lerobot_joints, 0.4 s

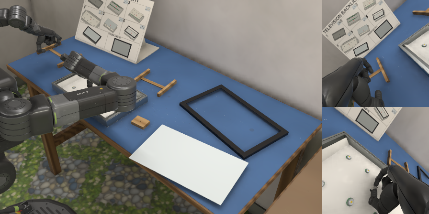R joints 90 18 -94 104 -135 85 -90, 500 13 25, 0 0 -100, 100 0 0, 2, tips 19 34 106, 20 57 108, 6 45 63, -10 43 56, -22 41 51. L joints 97 76 -88 119 64 -66 49, 484 328 103, 0 0 -100, -100 0 0, 30, tips 16 -15 107, 16 -79 108, 7 -43 74, -10 -41 66, -22 -39 60. Torso joints 213. Base. Camera -258 -1055 971, 57 53 -63, 68 -73 0
{"right_j1.pos": 89.8, "right_j2.pos": 17.8, "right_j3.pos": -94.3, "right_j4.pos": 104.5, "right_j5.pos": -135.5, "right_j6.pos": 84.6, "right_j7.pos": -89.6, "right_grip.pos": 2, "right_thumb_x.pos": 19.1, "right_thumb_y.pos": 34.0, "right_thumb_z.pos": 106.2, "right_index_x.pos": 20.0, "right_index_y.pos": 56.9, "right_index_z.pos": 108.0, "right_middle_x.pos": 6.3, "right_middle_y.pos": 45.0, "right_middle_z.pos": 62.9, "right_ring_x.pos": -9.8, "right_ring_y.pos": 43.0, "right_ring_z.pos": 55.6, "right_little_x.pos": -21.7, "right_little_y.pos": 41.3, "right_little_z.pos": 51.0, "left_j1.pos": 97.2, "left_j2.pos": 75.6, "left_j3.pos": -88.0, "left_j4.pos": 119.3, "left_j5.pos": 64.0, "left_j6.pos": -65.9, "left_j7.pos": 49.3, "left_grip.pos": 32, "left_thumb_x.pos": 15.9, "left_thumb_y.pos": -15.5, "left_thumb_z.pos": 107.3, "left_index_x.pos": 15.9, "left_index_y.pos": -78.7, "left_index_z.pos": 107.5, "left_middle_x.pos": 6.5, "left_middle_y.pos": -43.1, "left_middle_z.pos": 74.3, "left_ring_x.pos": -9.6, "left_ring_y.pos": -40.5, "left_ring_z.pos": 65.7, "left_little_x.pos": -21.7, "left_little_y.pos": -39.1, "left_little_z.pos": 60.0, "t1.pos": 213.3, "forward.pos": 0.0, "left.pos": 0.0, "turn_left.pos": 0.0}

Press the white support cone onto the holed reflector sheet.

{"right_j1.pos": 90.2, "right_j2.pos": 16.5, "right_j3.pos": -95.0, "right_j4.pos": 103.5, "right_j5.pos": -135.1, "right_j6.pos": 86.1, "right_j7.pos": -90.1, "right_grip.pos": 0, "right_thumb_x.pos": 20.6, "right_thumb_y.pos": 44.2, "right_thumb_z.pos": 101.0, "right_index_x.pos": 20.8, "right_index_y.pos": 46.3, "right_index_z.pos": 101.6, "right_middle_x.pos": 6.4, "right_middle_y.pos": 44.4, "right_middle_z.pos": 62.8, "right_ring_x.pos": -10.0, "right_ring_y.pos": 42.9, "right_ring_z.pos": 55.6, "right_little_x.pos": -21.1, "right_little_y.pos": 40.5, "right_little_z.pos": 51.7, "left_j1.pos": 97.3, "left_j2.pos": 75.6, "left_j3.pos": -88.0, "left_j4.pos": 119.3, "left_j5.pos": 64.0, "left_j6.pos": -65.9, "left_j7.pos": 49.3, "left_grip.pos": 32, "left_thumb_x.pos": 16.4, "left_thumb_y.pos": -14.8, "left_thumb_z.pos": 107.4, "left_index_x.pos": 15.9, "left_index_y.pos": -78.8, "left_index_z.pos": 107.5, "left_middle_x.pos": 6.5, "left_middle_y.pos": -43.1, "left_middle_z.pos": 74.4, "left_ring_x.pos": -9.6, "left_ring_y.pos": -40.0, "left_ring_z.pos": 64.8, "left_little_x.pos": -21.5, "left_little_y.pos": -39.0, "left_little_z.pos": 59.3, "t1.pos": 213.3, "forward.pos": 0.1, "left.pos": 0.3, "turn_left.pos": 0.0}
